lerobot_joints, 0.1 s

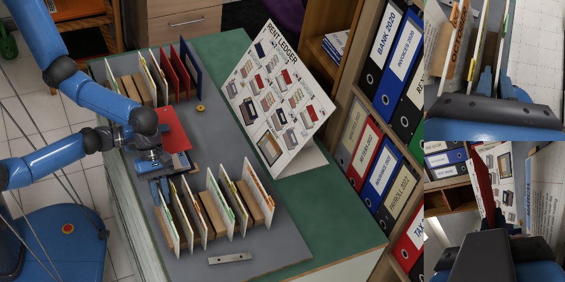R joints -47 -8 85 72 37 23, 490 40 111, 98 21 0, 0 0 -100, 8. L joints -38 17 83 19 -70 147, 488 -192 89, 20 -54 -81, -94 -35 0, 17. Torso joints 803. Base. Camera 552 -1041 1309, 5 66 -75, 100 -2 5
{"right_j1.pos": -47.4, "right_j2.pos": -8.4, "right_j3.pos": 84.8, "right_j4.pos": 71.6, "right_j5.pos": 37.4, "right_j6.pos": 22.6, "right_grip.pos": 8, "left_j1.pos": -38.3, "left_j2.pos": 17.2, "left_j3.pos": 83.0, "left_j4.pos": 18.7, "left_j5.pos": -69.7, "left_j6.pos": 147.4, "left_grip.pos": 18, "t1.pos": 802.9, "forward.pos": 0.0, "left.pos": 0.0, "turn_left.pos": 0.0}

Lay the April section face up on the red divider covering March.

{"right_j1.pos": -47.3, "right_j2.pos": -8.4, "right_j3.pos": 84.7, "right_j4.pos": 71.4, "right_j5.pos": 37.4, "right_j6.pos": 22.8, "right_grip.pos": 0, "left_j1.pos": -38.4, "left_j2.pos": 17.3, "left_j3.pos": 82.9, "left_j4.pos": 18.6, "left_j5.pos": -69.7, "left_j6.pos": 147.4, "left_grip.pos": 0, "t1.pos": 802.9, "forward.pos": 0.0, "left.pos": 0.0, "turn_left.pos": 0.0}
